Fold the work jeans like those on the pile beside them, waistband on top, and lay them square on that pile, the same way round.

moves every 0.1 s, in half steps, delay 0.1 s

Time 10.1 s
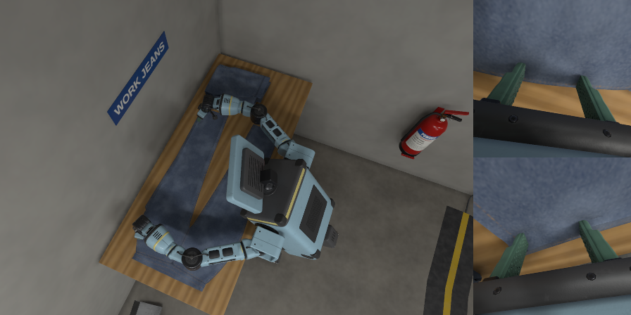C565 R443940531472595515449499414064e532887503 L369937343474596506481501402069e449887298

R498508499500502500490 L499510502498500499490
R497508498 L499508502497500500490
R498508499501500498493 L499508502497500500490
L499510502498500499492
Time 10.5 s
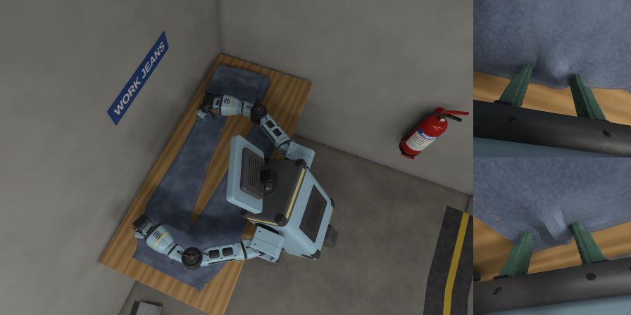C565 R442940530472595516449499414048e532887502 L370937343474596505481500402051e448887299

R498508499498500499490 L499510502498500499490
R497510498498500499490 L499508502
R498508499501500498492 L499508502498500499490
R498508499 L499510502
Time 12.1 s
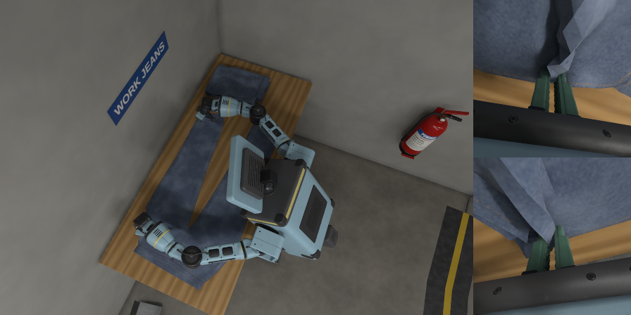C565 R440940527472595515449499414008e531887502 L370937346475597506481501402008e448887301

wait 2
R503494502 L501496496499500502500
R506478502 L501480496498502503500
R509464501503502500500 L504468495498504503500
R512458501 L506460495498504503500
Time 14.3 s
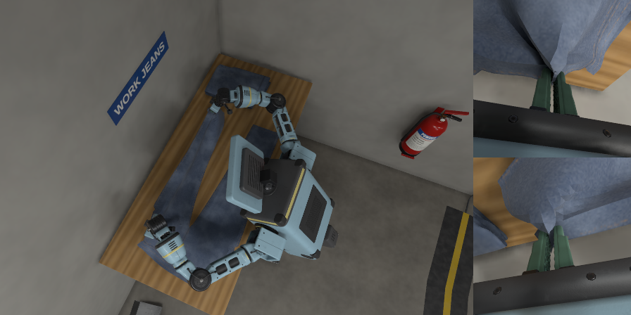C565 R464900517465592518456501410007e557873512 L392900338462592514465500406006e459875275

R537482487503498502500 L533480482499504504500
R533484489502498501500 L527484483
R520490497 L515492489500502500500
R509496501
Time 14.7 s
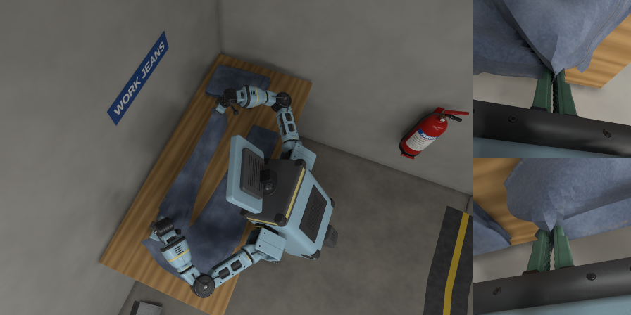C565 R471897513462591518458500409007e564873513 L399896335461591515463499407005e463875269

hold
hold
hold
hold
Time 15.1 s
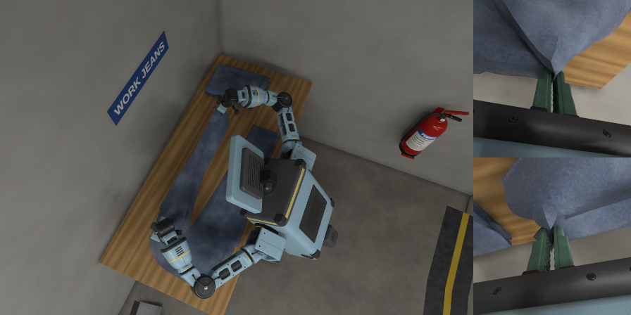C565 R472896513462591518458500409007e565873514 L400896335461591516462500408005e463875269

hold
hold
hold
hold
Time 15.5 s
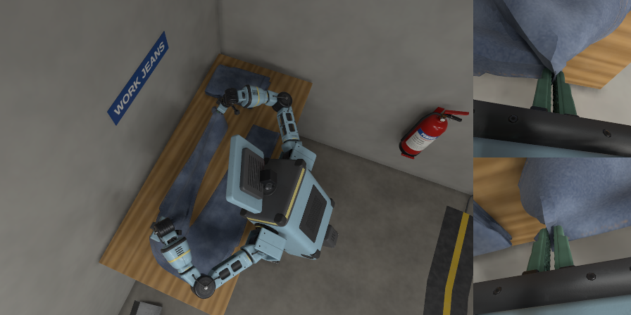C565 R472896513462591517458500409007e565873514 L400896335461591516462500408005e463875269

hold
hold
hold
hold
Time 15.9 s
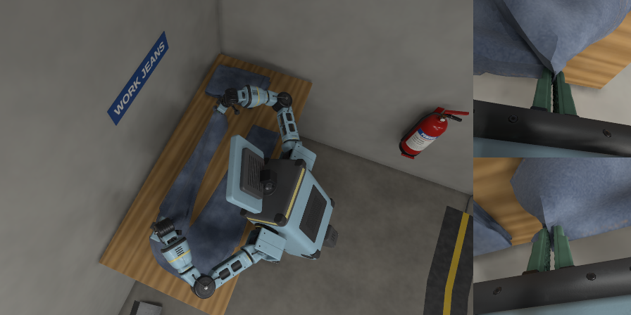C565 R472896513462591517458500409007e565873514 L400896335461591516462500408005e463875269

hold
hold
hold
hold
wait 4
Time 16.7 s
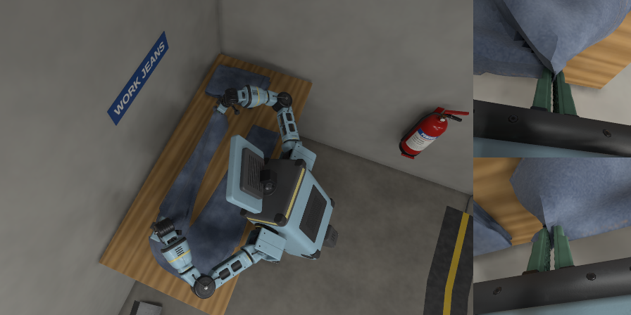C565 R472896513462591517458500409007e565873514 L400896335461591516462500408005e463875269

hold
hold
hold
hold
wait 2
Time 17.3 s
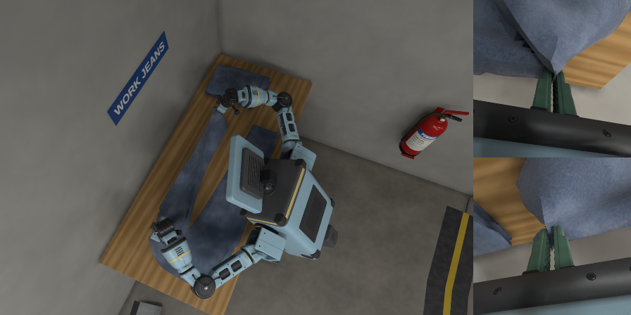C565 R472896513462591517458500409007e565873514 L400896335461591516462500408005e463875269

hold
hold
hold
hold
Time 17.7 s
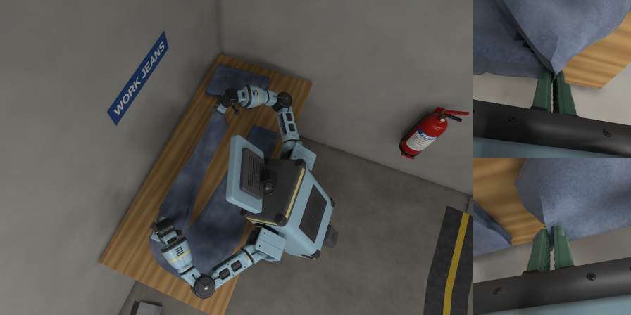C565 R472896513462591517458500409007e565873514 L400896335461591516462500408005e463875269

hold
hold
hold
hold
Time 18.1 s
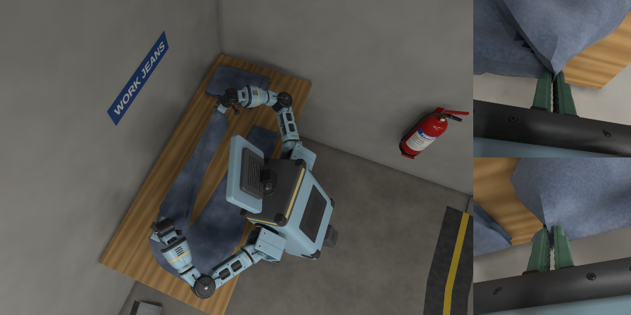C565 R472896513462591517458500409007e565873514 L400896335461591516462500408005e463875269

hold
hold
hold
hold
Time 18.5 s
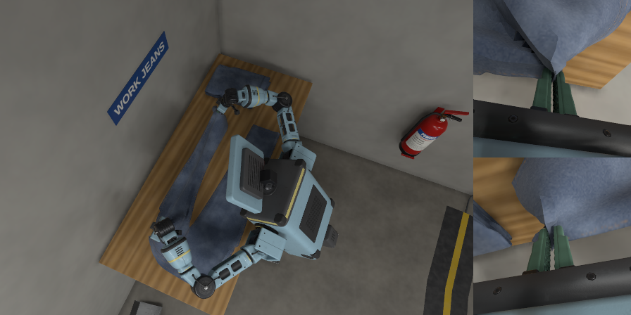C565 R472896513462591517458500409007e565873514 L400896335461591516462500408005e463875269

hold
hold
hold
hold
hold
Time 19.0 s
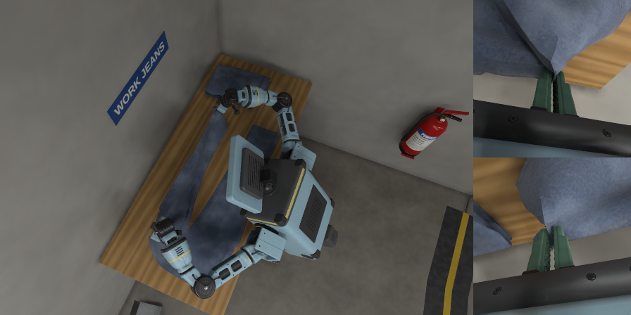C565 R472896513462591518458500409007e565873514 L400896335461591516462500408005e463875269

hold
hold
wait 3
B498500500
B490500500
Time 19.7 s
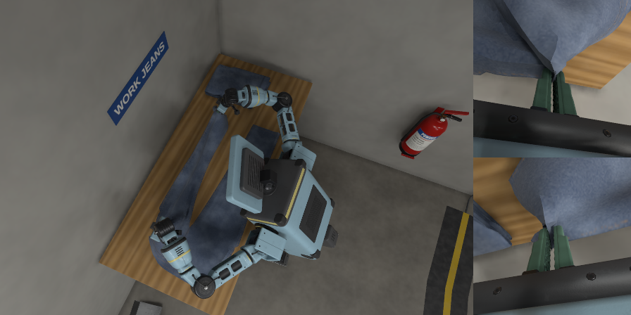C565 R472896513462591517458500409007e565873514 L400896335461591516462500408005e463875269

L501496496 B476500500
B462500500
B450500500
B443500500
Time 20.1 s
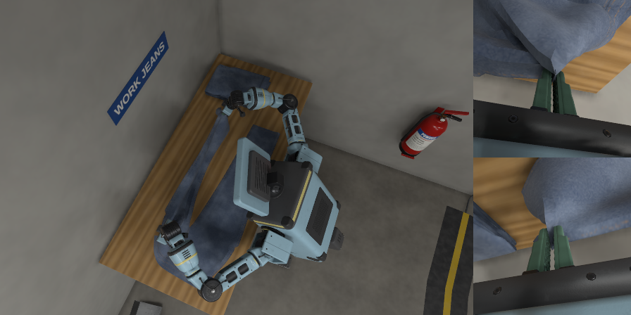C565 R483897509462591517458500409007e573873510 L411896330461591516462500408005e472875265

B441500500
B443500500
B448500500
B458500500
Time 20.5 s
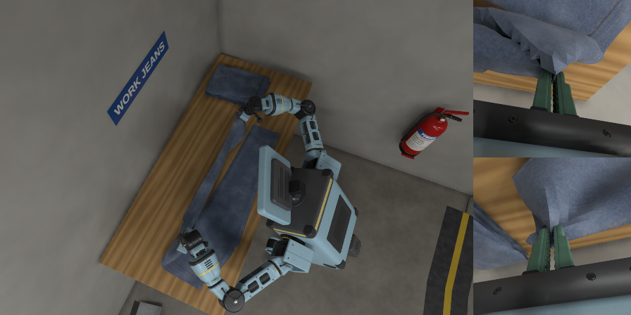C565 R507896499462591518458500409007e597873500 L434895320461591516462500408005e495875256

B471500500
B487500500
hold
hold
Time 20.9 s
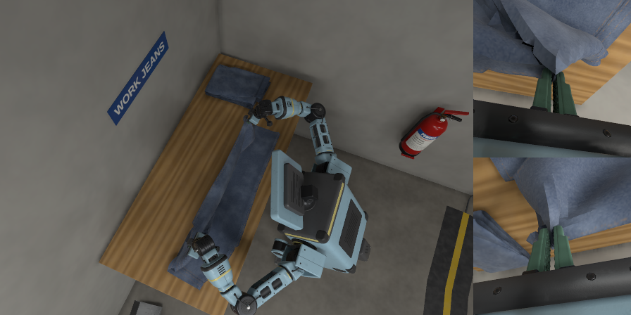C565 R517896494462591518458500409007e609873495 L445895316461591516462500408005e507876250

hold
hold
hold
hold
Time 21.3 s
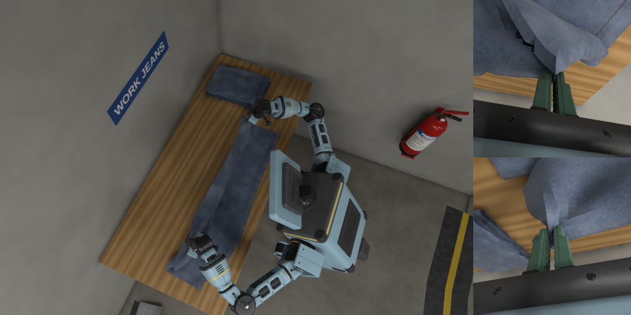C565 R516896495462591518458500409007e608873495 L444896316461591516462500408005e507875251

R500500500500500500500 L500500500500500500500
hold
hold
hold
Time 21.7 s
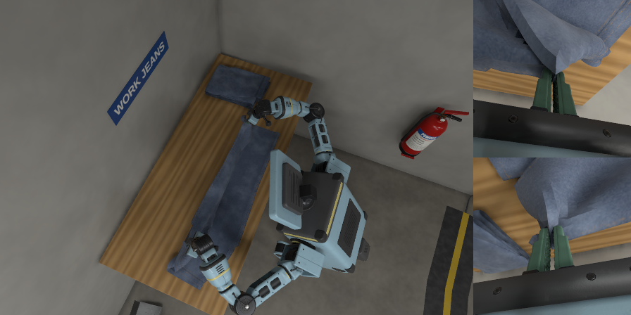C565 R516896495462591517459500409007e609873495 L444896317461591516462500408005e507876251

hold
hold
hold
hold
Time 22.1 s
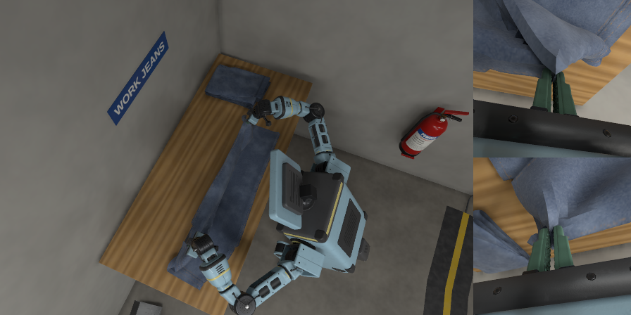C565 R516896495462591517458500409007e609873495 L444896317461591516462500408005e507876251

hold
hold
hold
hold
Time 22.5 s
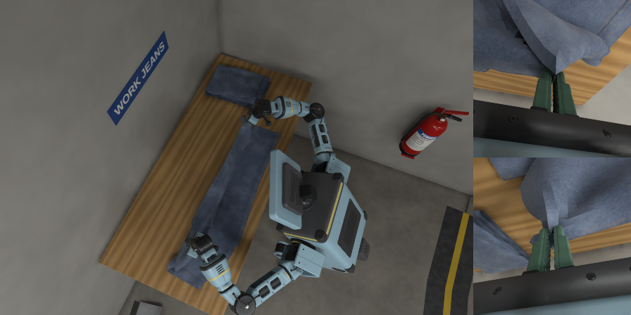C565 R516896495462591517458500409007e609873495 L444896317461591516462500408005e507876251

hold
hold
hold
hold
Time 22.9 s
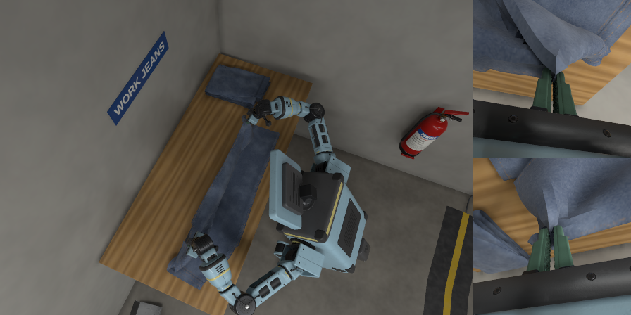C565 R516896495462591517458500409007e609873495 L444896317461591516462500408005e507876251

hold
hold
hold
hold
hold
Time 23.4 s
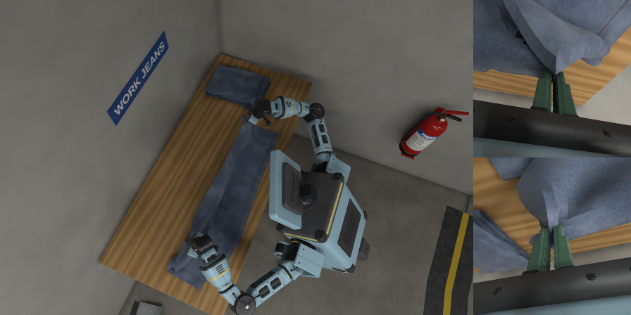C565 R516896495462591517458500409007e609873495 L444896317461591516462500408005e507876251

hold
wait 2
R506508499504500505500 L506504495501500506500
R514516495505500511500 L514512491505500511500
R519522494507500515500 L520516490507500515500
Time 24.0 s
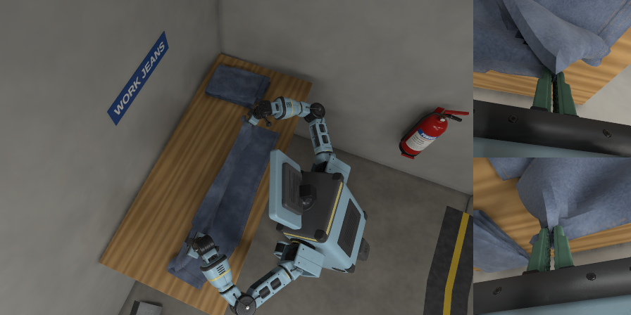C565 R516898494460590518459500409007e610873496 L445897316459590517462500408005e507876250

R521524495508500516500 L521518488505500516500
R522528494510500517500 L521522488507500517500
R520530492509500519500 L521524488509500519500
R521532491509498519500 L521526488510500520500
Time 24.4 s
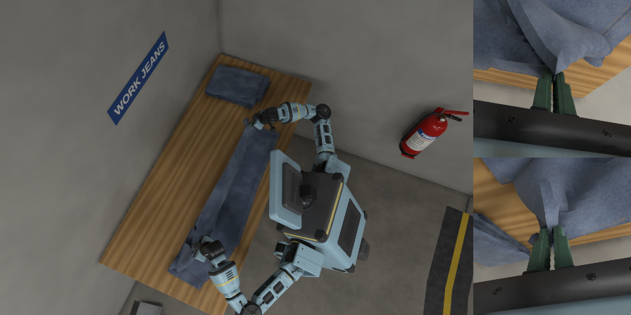C565 R521903493449583523459500409007e620878497 L449902315448583521462500408005e514880241

R523534492510498520500 L520528490509500521500
R522534494511500523500 L518530488509500521500
R519534494511500523500 L517530490509502521500
R517534493509500521500 L514532491509500521500
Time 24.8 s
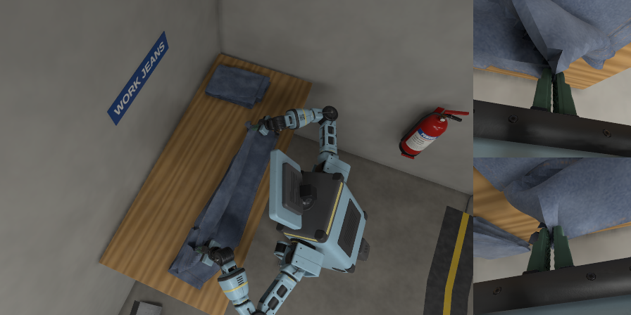C565 R525910491437572528460500408007e631884498 L453908313437573527462500408005e522885233

R517534493509500521500 L513532492509500521500
R516532495510498520500 L510532493509500521500
R516530495510498520500 L510530493508500520500
R514530495509500519500 L509528494507500517500
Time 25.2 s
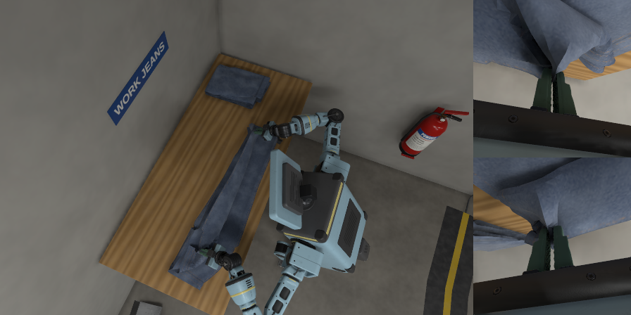C565 R529917489426560531461500408007e641889496 L456915312426560531461500408005e531889227

R512528497507500517500 L506526495507500517500
R510524497507500515500 L504526495505500516500
R510520497506500512500 L502522497505500514500
L501512498504500508500
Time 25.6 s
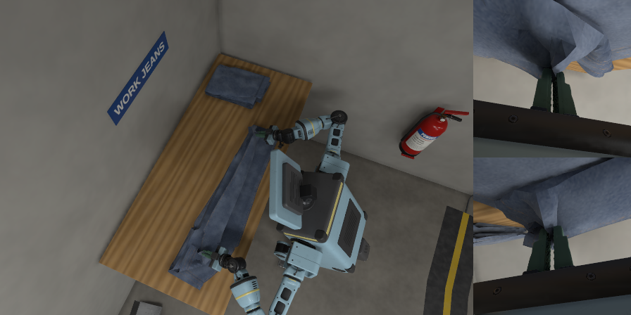C565 R531923488420549534461500408007e648891494 L457921311420549534461500408005e536891224

L500504497
hold
hold
hold
R500500500 B498500500
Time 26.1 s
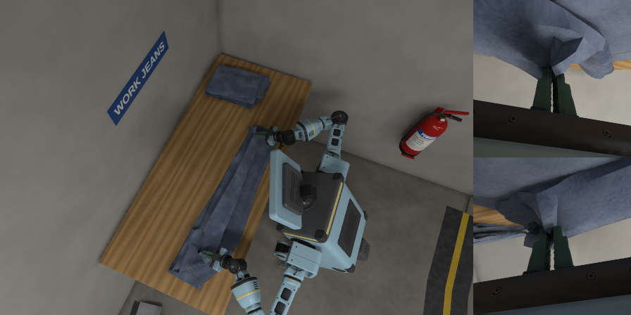C565 R532924488419548534461500408007e649891494 L457922311419547535461500408005e537891224

B487500500
B472500500
R507496497 B461500500
R507496497500500503500 B460500500
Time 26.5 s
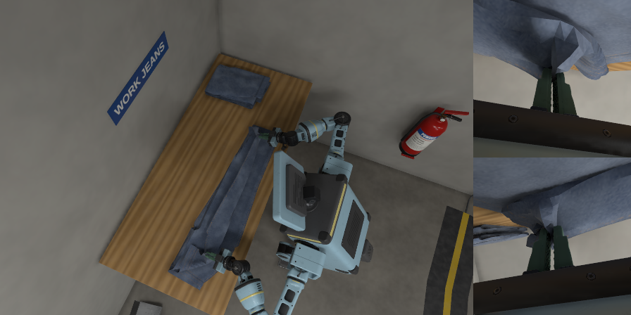C565 R538924485419548534461500408006e654891492 L464922308419547535461500408005e542891222

B471500500
B488500500
hold
hold
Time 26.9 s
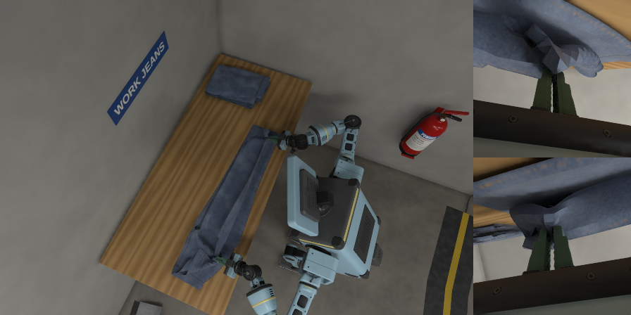C565 R549924481418547534462500408007e666891487 L474921304419547535461500408005e554891217

hold
hold
hold
hold
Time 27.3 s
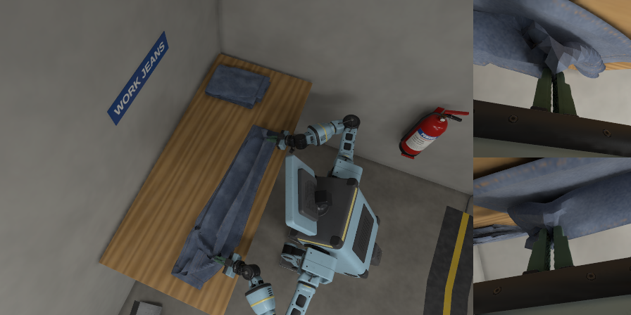C565 R548924481418547534461500408007e665891487 L473922304419547535461500408005e553891217

R500500500 L500500500
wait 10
R500502500500500500506 L500502500500500500510
R500504500500500500518 L500504500500500500520
R500504500 L500504500
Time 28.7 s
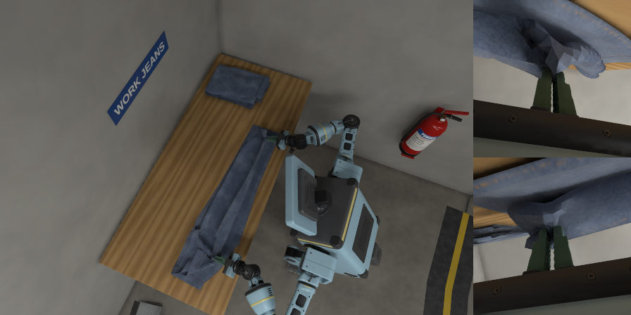C565 R548924481418547534462500408012e665891487 L473922304419547535461500408011e553891217

R500504500500500500513 L500504500500500500513
hold
hold
hold
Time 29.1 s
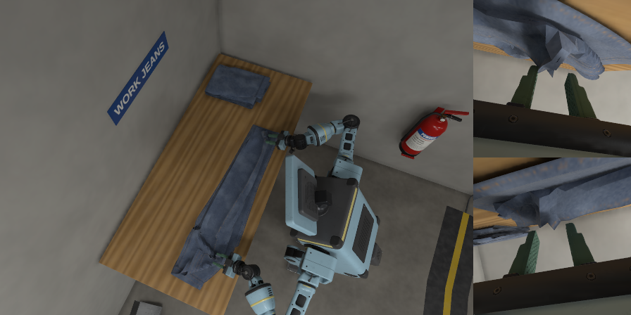C565 R548925481418547534461500408038e665891487 L473923304419547534461500408038e553891217

R500500500500500500507 L500500500500500500508
R501500498500500497500 L501500498498500499500
R504500498498500496500 L504500498498500496500
R510498497496500492500 L508498496496500492500
